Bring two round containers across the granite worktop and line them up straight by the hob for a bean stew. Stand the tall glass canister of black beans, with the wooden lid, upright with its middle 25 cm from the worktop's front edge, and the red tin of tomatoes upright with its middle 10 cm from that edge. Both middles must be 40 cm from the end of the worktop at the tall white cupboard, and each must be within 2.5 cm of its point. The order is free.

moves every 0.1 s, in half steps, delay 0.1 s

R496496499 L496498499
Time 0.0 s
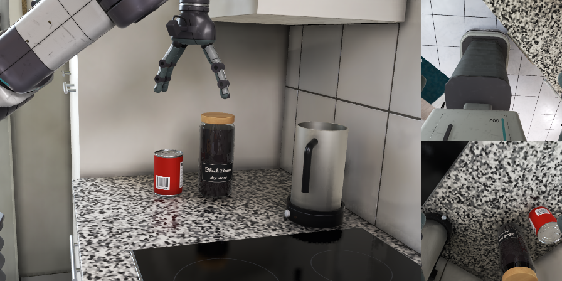C512 R492524490500600500411500546126t500425646i512574647m488574647e476481397 L409495544500600500589500454126t500575645i512426647m488426647e316456550

R496498499 L496496499
L496492497e506506509
L496486497e510508514
Re504488501 L496482497e509504516
Re504486501 L496480499e508498512
R498498498e504480499 L494474497e506492509
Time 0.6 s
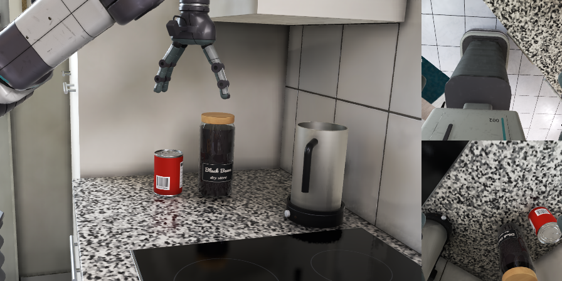C512 R492525490500600500411500546126t500425646i512574647m488574647e476479396 L409493543500600500589500454126t500575645i512426647m488426647e317456553

Re506478499 L494470497e507488507
Re506476499 L496466497e507484505
Re506474499 L498464500e507480503
R496500499e508470500 L496462499e508478502
Re508468500 L496458499e508474502
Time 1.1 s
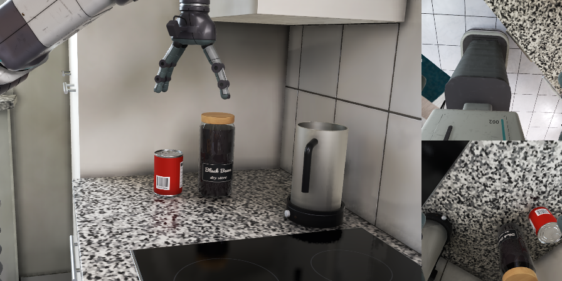C512 R492525490500600500411500546126t500425646i512574647m488574647e477472395 L408484543500600500589500455126t500575645i512426647m488426647e318451554

Re508468500 L496456499e508470502
Re508466500 L496454499e508468500
Re508466502 L496454499e506468499
Re508468502 L498452500e508466500
Re510468502 L498452500e508466500
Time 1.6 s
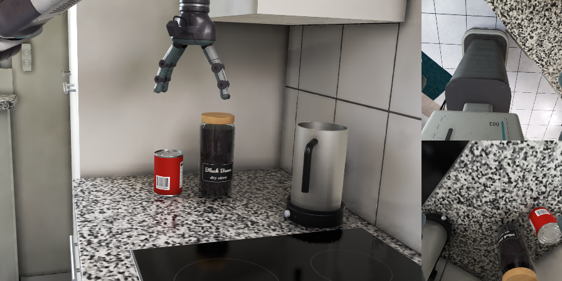C512 R492525490500600500411500546126t500425646i512574647m488574647e479463395 L408472543500600500589500454126t500575645i512426647m488426647e319443554

Re508466502 L496450499e506464499
Re507466503 L496454501e506466499
Re507470503 L496454499e508468500
Re507472503 L496456499e508468502
Re509470504 L496456499e506468501
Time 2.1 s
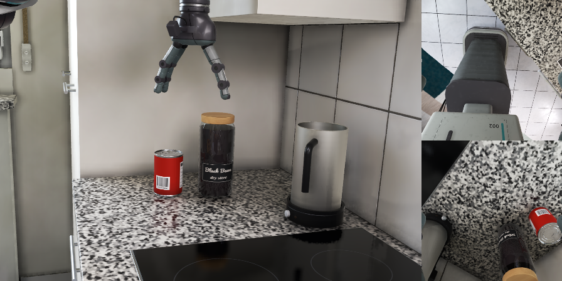C512 R492525490499600500411500546126t500425646i512574647m488574647e481455395 L408460543500600500589500454126t500575645i512426647m488426647e320434554

R496496499e507470503 L498460500e506468503
Re507472503 L496462499e507470503
Re507478503 L496468499e506476503
Re506482503 L496470499e506480503
Re506486503 L496474499e508486502
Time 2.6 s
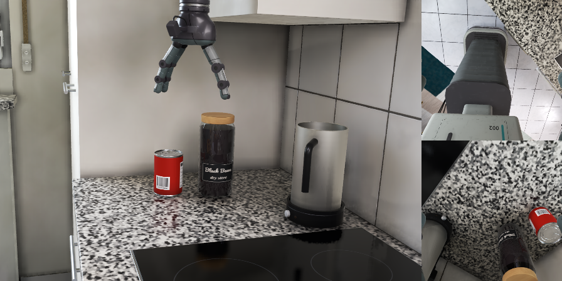C512 R492525490500600500411500546126t500425646i512574647m488574647e482448396 L409452544500600500589500454126t500575645i512426647m488426647e321427555

Re504488503 L496478499e508490502
R496494497e504492503 L496482499e508494502
Re502496500 L496486499e508498502
L496490497e508502502
R496496499
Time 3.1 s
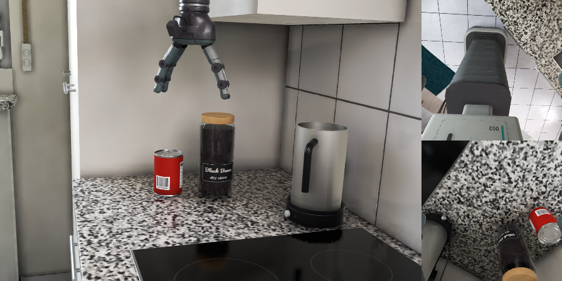C512 R492525490500600500411500546126t500425646i512574647m488574647e483445396 L409448544500600500589500454126t500575645i512426647m488426647e322425555

hold
hold
hold
R490514500502500498500t500505500i500495500m500495500
R481536503505502497500
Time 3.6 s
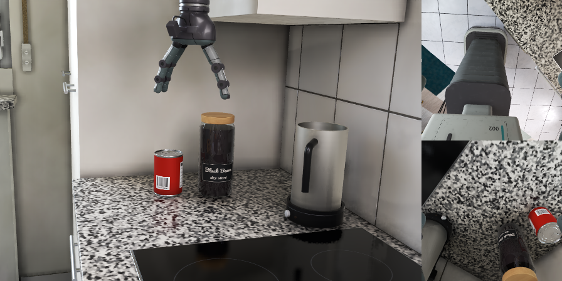C512 R492526491500600500411500546126t500426646i512573647m488573647e483446396 L409448544500600500589500454126t500575645i512426647m488426647e322425555

R470566508507504497500
R461586513507504495500t500504500i500496500m500496500
R456598518509504494500t500502501i500498501m500498501
R453596524514506492500t500512503i500491502m500491502
R456584526514506492500t500501500i500501500m500501500
